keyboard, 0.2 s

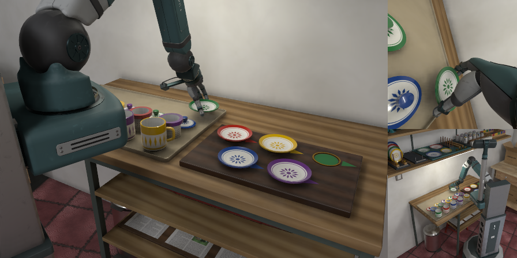R 30 432 1077, 37 93 2, 6 -4 100, 96, tips 17 -13 123, 22 106 123, 4 106 123. Base. Camera 484, 0 44 90, 100 0 0

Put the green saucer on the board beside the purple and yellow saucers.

> d30 r10 s29 e4 x7
